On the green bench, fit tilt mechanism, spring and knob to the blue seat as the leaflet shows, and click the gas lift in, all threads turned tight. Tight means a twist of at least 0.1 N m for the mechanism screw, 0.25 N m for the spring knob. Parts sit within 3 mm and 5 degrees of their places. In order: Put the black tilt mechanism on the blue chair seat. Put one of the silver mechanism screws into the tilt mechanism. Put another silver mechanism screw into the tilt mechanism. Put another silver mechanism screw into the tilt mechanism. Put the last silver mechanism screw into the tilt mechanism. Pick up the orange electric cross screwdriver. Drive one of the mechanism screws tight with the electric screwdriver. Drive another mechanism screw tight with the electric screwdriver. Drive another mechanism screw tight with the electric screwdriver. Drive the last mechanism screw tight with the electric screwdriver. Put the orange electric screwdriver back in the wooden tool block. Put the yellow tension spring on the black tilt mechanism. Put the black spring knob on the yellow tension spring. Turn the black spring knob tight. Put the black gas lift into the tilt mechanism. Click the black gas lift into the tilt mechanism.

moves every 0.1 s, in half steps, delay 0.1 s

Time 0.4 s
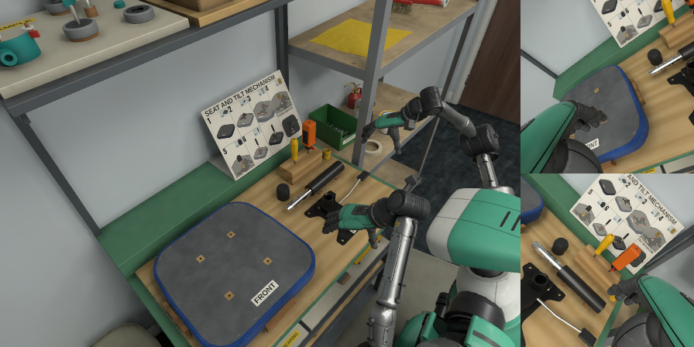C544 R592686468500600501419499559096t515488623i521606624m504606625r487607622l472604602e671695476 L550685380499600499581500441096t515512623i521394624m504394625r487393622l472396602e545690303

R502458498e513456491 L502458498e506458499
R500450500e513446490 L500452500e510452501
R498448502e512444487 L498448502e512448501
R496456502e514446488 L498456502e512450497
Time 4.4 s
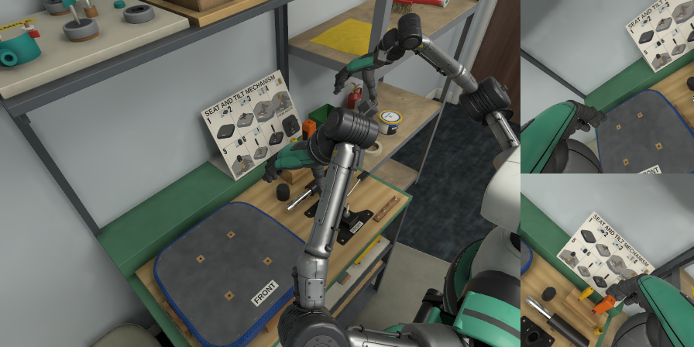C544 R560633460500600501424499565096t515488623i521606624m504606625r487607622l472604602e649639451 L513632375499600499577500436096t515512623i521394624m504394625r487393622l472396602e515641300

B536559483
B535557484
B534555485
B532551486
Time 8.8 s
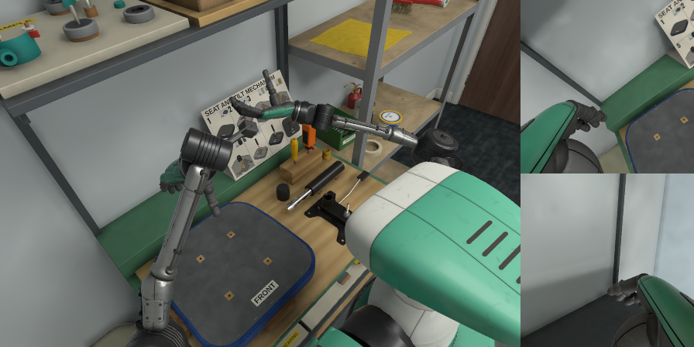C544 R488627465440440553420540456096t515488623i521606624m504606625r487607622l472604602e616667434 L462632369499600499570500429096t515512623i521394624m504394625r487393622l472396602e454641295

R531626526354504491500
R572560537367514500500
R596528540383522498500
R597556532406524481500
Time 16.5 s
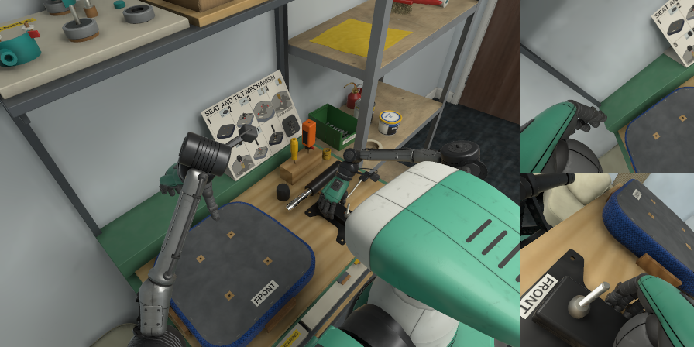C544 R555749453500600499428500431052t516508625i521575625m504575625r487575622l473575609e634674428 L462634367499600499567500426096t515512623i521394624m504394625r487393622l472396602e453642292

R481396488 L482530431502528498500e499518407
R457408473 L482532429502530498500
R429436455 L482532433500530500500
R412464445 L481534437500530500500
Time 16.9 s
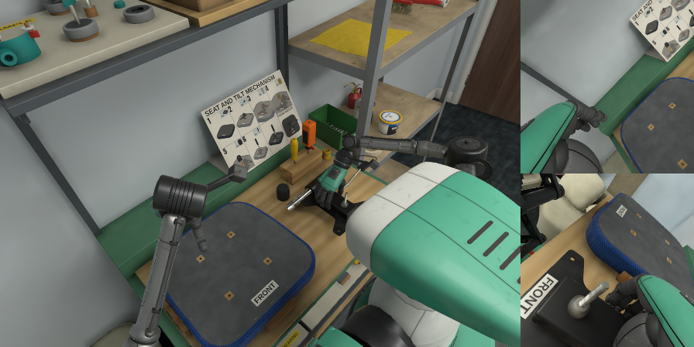C544 R549731449500600500428500431052t517508625i521575626m504575625r487574622l473575609e636670427 L459639354499600500550500414096t515512623i521394624m504394625r487393622l472396602e453647273

R406478444t501547486r501493498l500499500 L479534437500528498500
R404484442e437504523 L480532433500528498500
R404484440e431498522 L482530431500530500500
R406482440e431498518 L484532432500530500500
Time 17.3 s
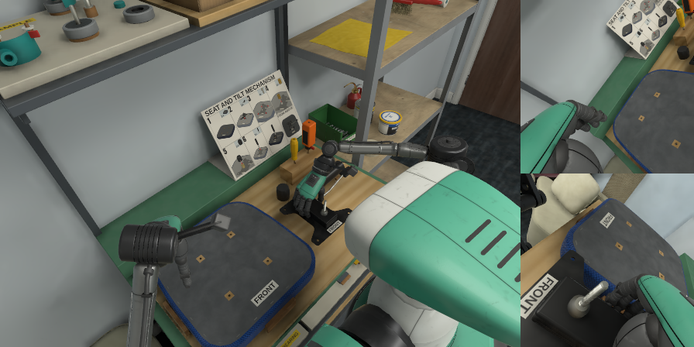C544 R529728437500600499428500431051t517508625i521575626m504575625r488574622l473575609e625671432 L454646341500600500531500405096t515512623i521394624m504394625r487393622l472396602e456654257

R406484442e426502515 L484534434500530500500
R406488442t500547486e420502511 L484532434500530500500
R406492442e417500506 L482532435500528500500
R406492442502500500500e413498502 L485526444500524500500
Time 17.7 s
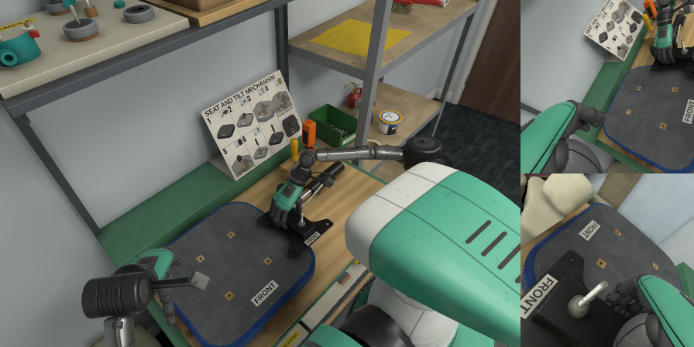C544 R509726425500600499428499431051t517508625i521575626m504575625r488574622l473575609e609672435 L451653327500600500509500400096t515512623i521394624m504394625r487393622l472396602e465657241

R406496440e408498497 L489522456500520500500
R404498442e409500489 L495514475
R406500442e407500483
R406500442e406498475
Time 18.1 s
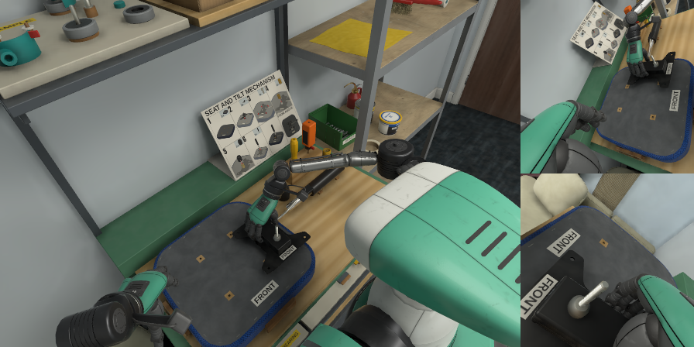C544 R489726412500600499428500431052t516508624i521575626m504575625r488575622l473575609e590673434 L448656320500600500498500400096t515512623i521394624m504394625r487393622l472396602e472658233

R408500443e405496469
R410498445e410496463
R420502448e418498460
R440506463e440498467
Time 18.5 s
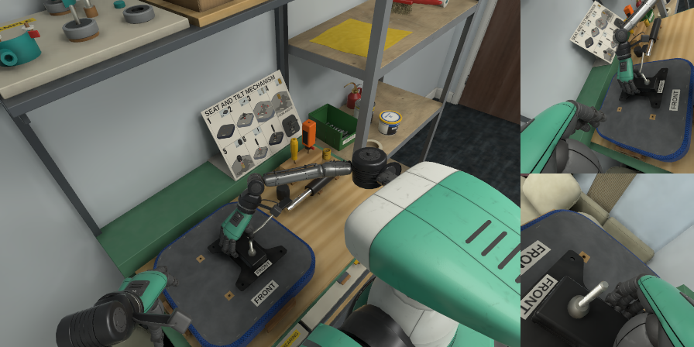C544 R469727400500600499428500431051t516508624i521575626m504575625r488575622l473575609e570674427 L449656320500600500498500400096t515512623i521394624m504394625r487393622l472396602e472658233

R464508478t499547486e462496477
R485506492
hold
hold
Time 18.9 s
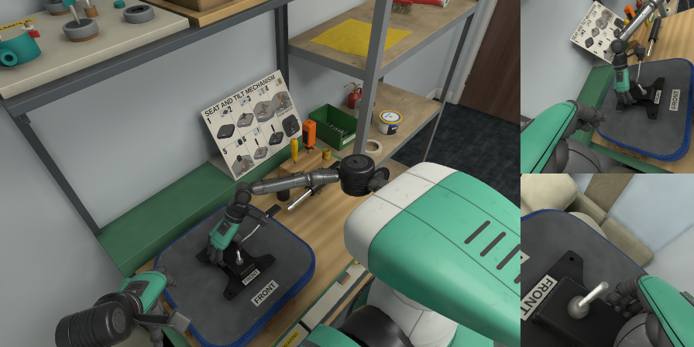C544 R462729396500600499428499431052t515508624i521574626m504575626r488575622l473575609e561675421 L448656320500600500498500400096t515512623i521394624m504394625r487393622l472396602e472658233

hold
hold
hold
L502504496
R504492498502500498500 L504504497
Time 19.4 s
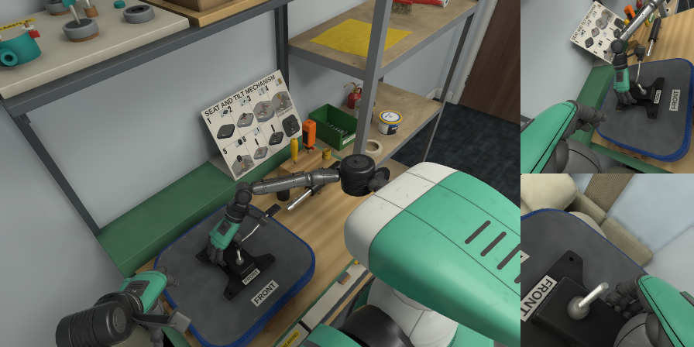C544 R462729396500600499428499431052t515508624i521574626m504575626r488575622l473575609e561675421 L448656320500600500498500400096t515512623i521394624m504394625r487393622l472396602e472658233

hold
hold
hold
R494504501
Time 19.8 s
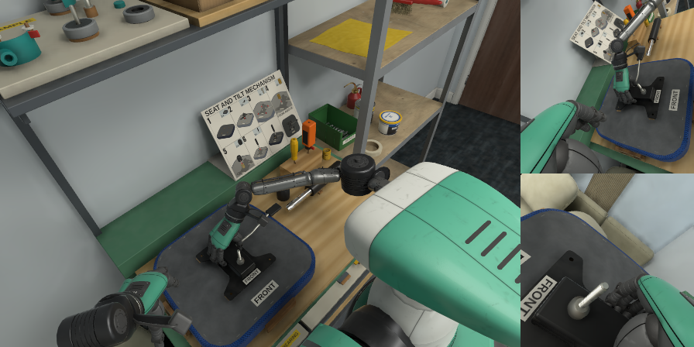C544 R463729396500600500428500431052t515508624i521574626m504575626r488575622l473575609e561675422 L449656320500600500498500400096t515512623i521394624m504394625r487393622l472396602e472658233

R488514503
R490516501
R496510500
R500506498
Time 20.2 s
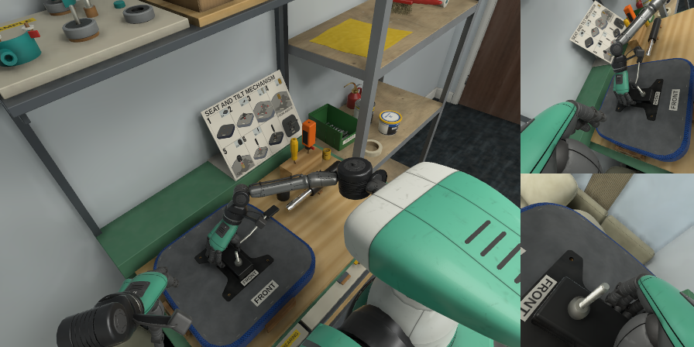C544 R461733397500600499428500431052t515508624i521574626m505575625r488575622l473575609e559677420 L449657320500600500498500400096t515512623i521394624m504394625r487393622l472396602e472658233

R502508498
Rt502548487r501493499l501498500
hold
R502508500
hold
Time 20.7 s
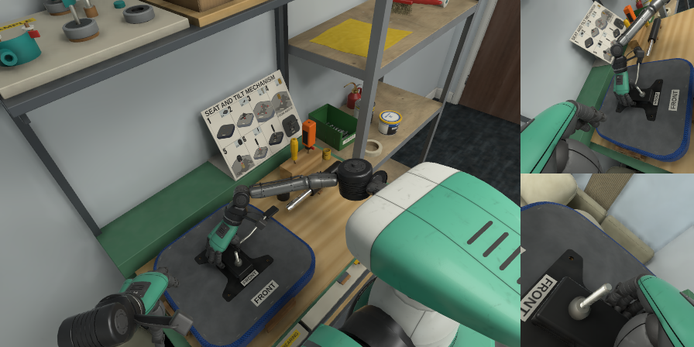C544 R460733396500600500428500431052t515508624i521574625m505575625r488575622l473575609e559677419 L449656319500600500498500400096t515512623i521394624m504394625r487393622l472396602e472658233

R500496500
hold
hold
hold
R502494498
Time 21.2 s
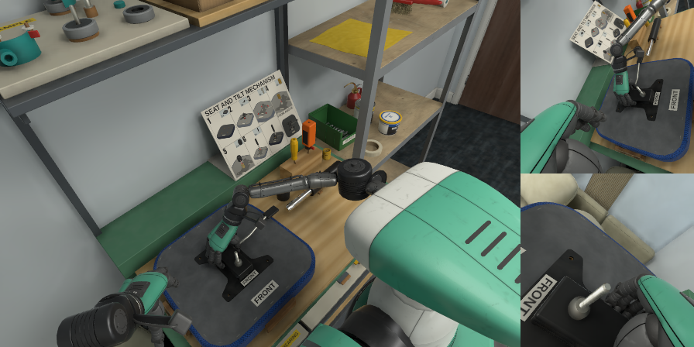C544 R460733396500600499428500431052t515508624i521574626m505575625r488575622l473575609e559677419 L449656320500600500498500400096t515512623i521394624m504394625r487393622l472396602e472658233

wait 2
R500496500t502548487l499499500
Rt502546488i499476493m500486496
R500502500500500500500t500523498i499488498m500493499r500497499
Rt500499500i500500501m500500501r500501500l501500500
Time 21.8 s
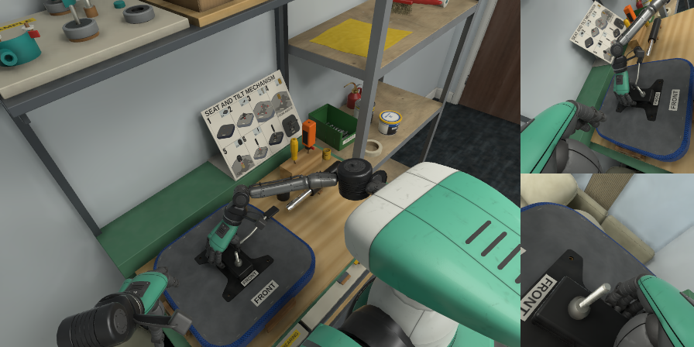C544 R461733396500600499428500431052t515508624i521574626m505575625r488575622l473575609e559677419 L449656320500600500498500400096t515512623i521394624m504394625r487393622l472396602e472658233

Ri500501500m500501500l501501500
Rt500499500i500502500m500502500r500502500l501502500
Rt500499499i500502499m500502499r500503500l500503500
Rt500498500i500503500m500503500r500504500l500504500
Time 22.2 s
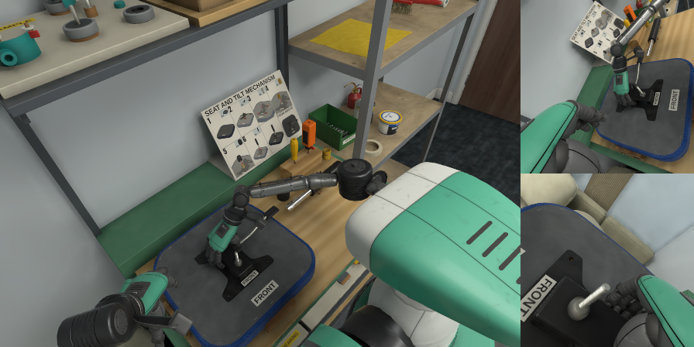C544 R460733396500600499428500431056t515505624i521576626m505576626r488576622l473576609e559677419 L449656319500600500498500400096t515512623i521394624m504394625r487393622l472396602e472658233

Rt500497500i500509500m500508500r500509500l500508500
Rt500501500i500508500r500507500
Rt500504500
Rt500503500i500503499m500504499r499503500l499504500
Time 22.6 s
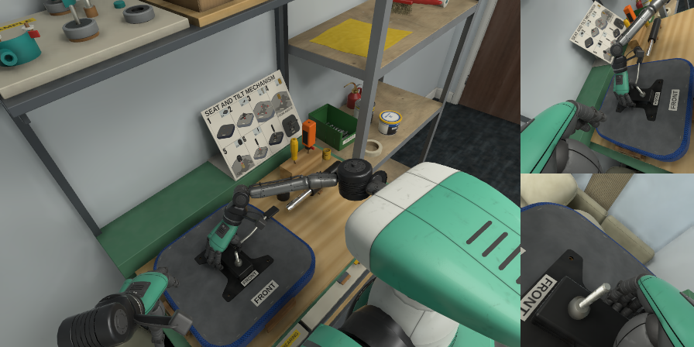C544 R461733396500600499428500431066t515503624i521583626m504583626r488584622l473584610e559677419 L449656320500600500498500400096t515512623i521394624m504394625r487393622l472396602e472658233

R502496500t500497500i500507499m500507499r499507500l499506499
R502486500i500506500
R502468502l500504499
R500450500t500499500
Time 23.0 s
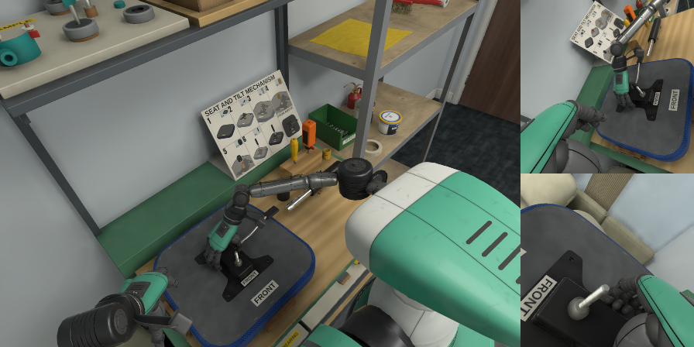C544 R461731396500600499428500431072t515503624i521590625m504590625r487590622l473590609e559677420 L449656320500600500498500400096t515512623i521394624m504394625r487393622l472396602e472658233

R500438500l500502499
R500436500
R500446500
R500460500l499503499e500470504
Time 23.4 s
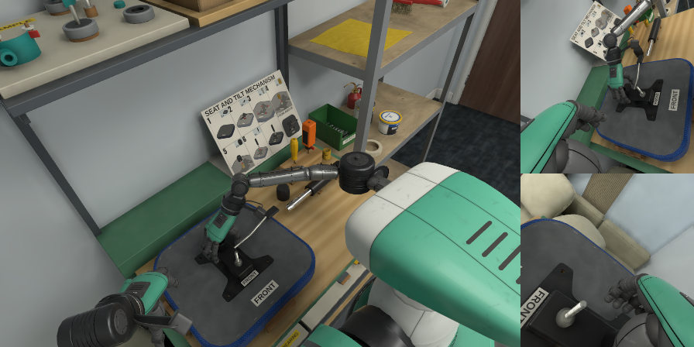C544 R461719396500600499428500431075t515502624i521591625m504591625r487592622l473590609e560672421 L449656319500600500498500400096t515512623i521394624m504394625r487393622l472396602e472658233

R502478502
R500492502
R500498500
hold
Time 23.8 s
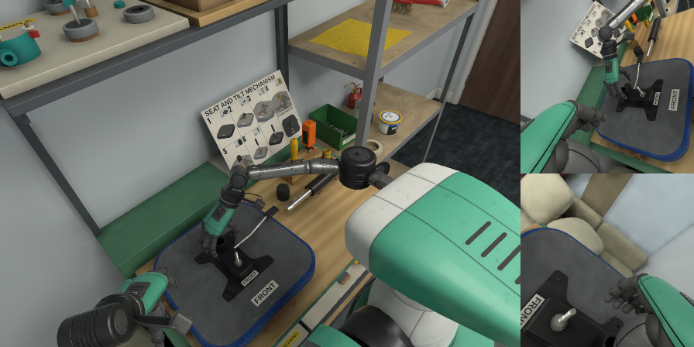C544 R461713397500600499428500431075t515502624i521591625m504591625r487592622l473592608e560668422 L449656319500600500498500400096t515512623i521394624m504394625r487393622l472396602e472658233

hold
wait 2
R498504502
hold
hold
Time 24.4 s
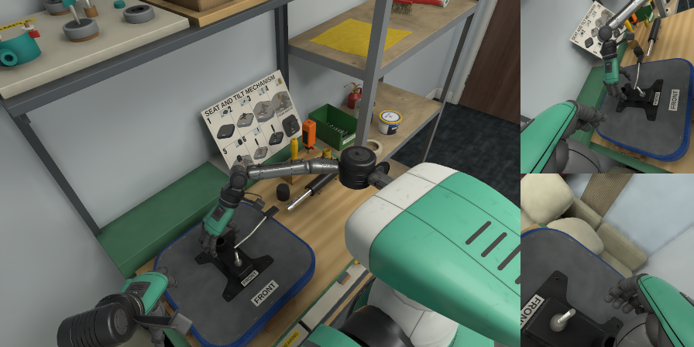C544 R461713397500600499428500431075t515502624i521591625m504591625r487592622l473593608e559668421 L449656320500600500498500400096t515512623i521394624m504394625r487393622l472396602e472658233

hold
Ri500501500
Rt500497501i500505501m500503501r500492499l500498501
R500502500t500491500i501509500m501508501r501470490l502478502
Rt500488499i502511499m501513500r502452467l506453488
Rt500490498i502509498m502512499r502460452l507449462
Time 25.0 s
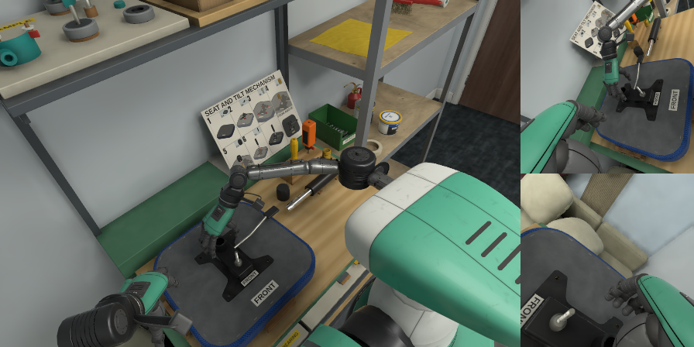C544 R461713397500600499428500431082t515498625i522597626m505594626r487581620l473587610e559668421 L449656320500600500498500400096t515512623i521394624m504394625r487393622l472396602e472658233

Rr502478459l504469454
Rr501495479l500493466
Rm500501500l500501486
Rt500499500r500500498
